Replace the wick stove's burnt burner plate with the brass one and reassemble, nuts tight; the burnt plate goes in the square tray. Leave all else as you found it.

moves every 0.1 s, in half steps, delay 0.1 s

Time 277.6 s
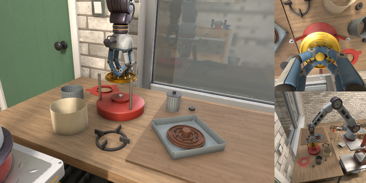C522 R486559436501600500414500550000t519494645i518505645m482505645r482494645e459431373

R500564500502500499500t499501502i500499502m500499502r500502501
R500544500
R500530500t500503499i500495498m500496498r500505498
R500524500t500509496i500486494m500486494r500514494
R499512498t500514493i500479489m500479489r500521489
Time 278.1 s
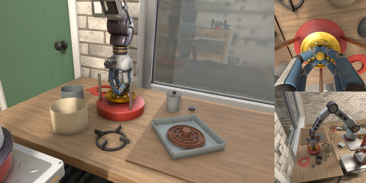C522 R486576437501600501414500550000t519493647i518507648m482507647r482492647e463440381

Rt499515492i500478488m500478488r500522488
Rt499514493m500479489
hold
Rr500522489
hold
R500504500i500479489m500480489r500521489
Rt499508496i500486493m500487493r500514493
Rt499498499i500500498m500501498r500501498
Rt499491500i500510500m500510500r500491500
Rt499490500i500511500m500511500r500490500
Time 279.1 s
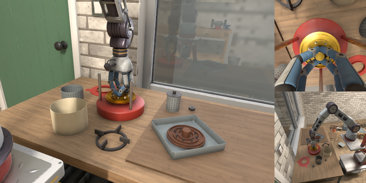C522 R486578437501600501414500550000t519493646i518506646m482506646r482493646e463441381

Rt499490501i500512501m500511501r500489501
Rt500494500i500509500
Rt500496500m500502500r500498500
Ri500504500r500501499
Rt500504499i500495499m500494498r500507498
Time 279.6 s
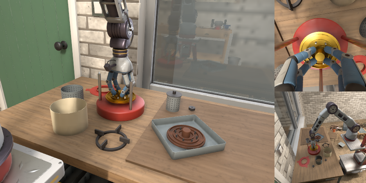C522 R486578437501600501414500550021t518481646i518519646m482517646r482482647e463441381

Rt500510497i500486496m500487495r500514495
Rt500515495i500479492m500481492r500520492
Ri500483493
Rt500494503i500508504m500510504r500490504
R500496500t500490504i500513505m500513505r500487504
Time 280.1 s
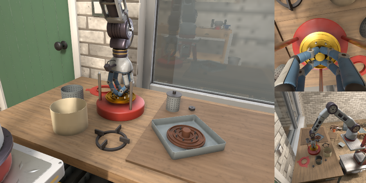C522 R486578437501600501414500550000t518492643i518506642m482506642r482494643e463441381

R500482500t500489505i500514506m500515506r500486505
R500462500t500495501m500507502r500492502
R500432500t500501500i500501500m500501500r500499500
R500408500i500497499m500497499r500503499
R499390498t500502499
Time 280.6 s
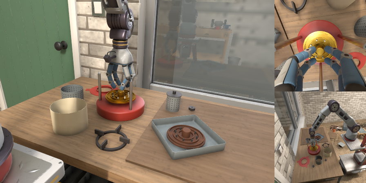C522 R486567437501600501414500550020t518482647i518519648m482519647r482481647e461436378

R504388499i500498499
R521404501
R544428500498500501500t500498500i500501500m500501500r500499500
R577460502t500495500i500505500m500504500r500496500
R603486504t500492500i500509500m500508500r500492500
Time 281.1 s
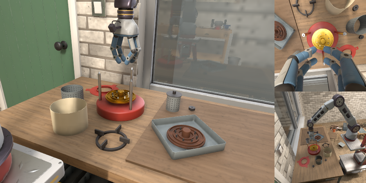C522 R492543437501600501414500550018t518483646i518517647m482517647r482483647e459425366

R617502505t500490500i500511500m500511500r500489500
R619502504t500489500i500512500m500512500r500488500
R618514502500500500500t500489500i500512500m500512500r500488500
R613530503t500489500i500512500m500512500r500488500
R601556503t500489500i500512500m500512500r500488500
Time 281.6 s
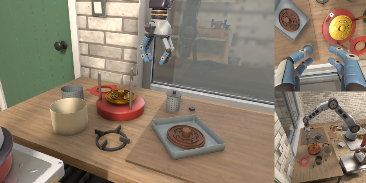C522 R523544437500600500414500550049t518467647i518532647m482532647r482468647e474434369

R587576502499500498500t500491500i500509500r500491500
R565590501
R545588502
R525570503
R511548501
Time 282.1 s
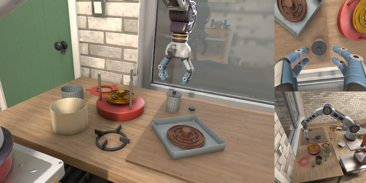C522 R541565438500600500414500550069t518457647i518542647m482542647r482458647e489452375

R503524500
hold
hold
hold
hold
R500516500
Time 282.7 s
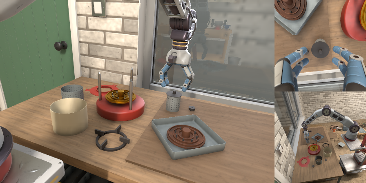C522 R542569438500600500414500550069t518457647i518542647m482542647r482458647e491456377

R498532501
R498548501
R500552500
R500548500
R500536500
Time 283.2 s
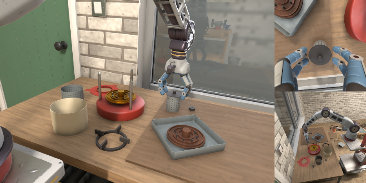C522 R542580438500600500414500550069t518457647i518542647m482542647r482458647e492461379

R499520498
hold
hold
Rt500502500i500498500m500499500r500502500
Rt500505500i500495500m500495500r500505500
Rt500505500
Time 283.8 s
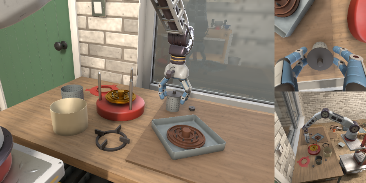C522 R542583438500600500414500550068t518458647i518542647m482542647r482458647e493463380

Rt500505500i500495500m500495500r500505500
Rt500505500i500495500m500495500r500505500
Rt500505500i500495500m500495500r500505500
Rt500505500i500495500m500495500r500505500
Rt500505500i500495500m500494500r500505500
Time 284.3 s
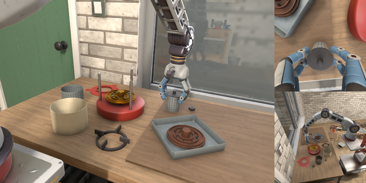C522 R542583438500600500414500550052t518466647i518534647m482534647r482466647e493463380

Rt500505500i500495500m500494500r500505500
Rt500505500i500495500m500498500r500501500
Rt500501500i500499500r500501500
Rt500505499i500493498m500491498r500508498
Rt500509497i500486496m500484495r500515496
Rt500513496i500482495m500480494r500519495
Rt500512497
Ri500484496
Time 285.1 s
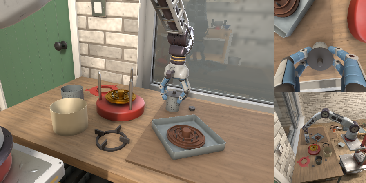C522 R542583438500600500414500550042t519471646i518529646m482530646r482469646e493463380

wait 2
R500484500
R498464501
R487436500
R476416499
R462396497
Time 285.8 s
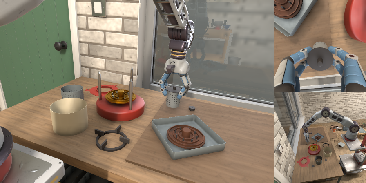C522 R541576438500600500414500550042t519471646i518529646m482530646r482469646e491459378

R450388499
R443384500
R439388498
R423406498
R408428498
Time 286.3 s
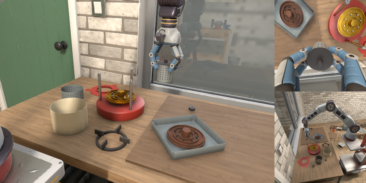C522 R528547438501600500414500550042t519471646i518529646m482530646r482469646e479438370

R389462497
R378486496
R378498496500498503500
R391500496
R418500497
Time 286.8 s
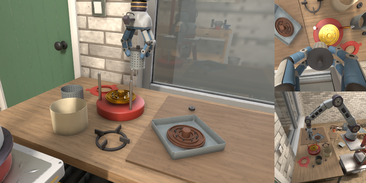C522 R499537437500600500413500550042t519471646i518529646m482530646r482469646e462425365

R445500499
R473500499
R490498500
hold
hold
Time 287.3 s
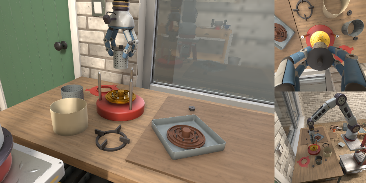C522 R486538436500600500413500550042t519471646i518529646m482530646r482469646e456422363

Ri501484496r501518495
Ri501484496m501483496r501518495
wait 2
R500518500
R500540500499502498500
R500570500
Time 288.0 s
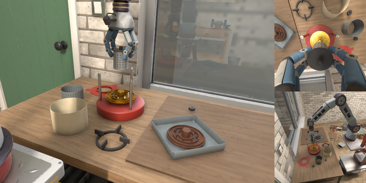C522 R486540436500600500413500550042t519471646i518529646m482530646r482469646e456423364

R500590500
R500596500
R500586500
R499564498
R502544499
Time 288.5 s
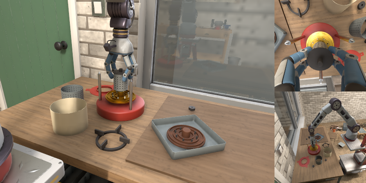C522 R486562436500600499414501550042t519471646i518529646m482530646r482469646e460432374

R500530500
R500526500
R499514498
hold
Ri501484496m501482496r501518496
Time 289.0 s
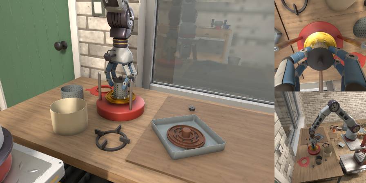C522 R486569436500600499414500550042t519471646i518529646m482530646r482470646e461436377

Ri501484496m501482496r501517496
Ri501484496m501482496r501517496
Ri501484496m501482496r501518496
R500502500t499509498i501488497m501486497r501513497
Rt500503499i500496499m500495499r500505499
Rt500499500i500501500m500501500r500499500
hold
Rt500499500r500499500
Rt500499500i500501500m500501500
Rt500497500i500503500m500503500r500497500
Rt500493500i500508500m500507500r500493500
Rt500490500i500511500m500510500r500489500
Rm500508500r500492500
Ri500505500r500496500
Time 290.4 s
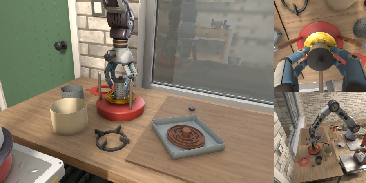C522 R486569436500600499414500550058t519463646i518537646m482538647r482462646e461436378

hold
hold
hold
R501478502t499500500
R500452500
R500418500
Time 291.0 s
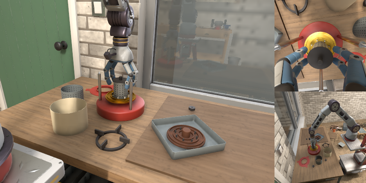C522 R486566436500600500414500550067t519458646i518542646m482542647r482458646e461435377

R497398500
R488390502
R473404504t500498500i500502500m500501500r500499500
R438438512t500495500i500505500m500505500r500495500
R403472520t500491500i500509500m500508500r500492500
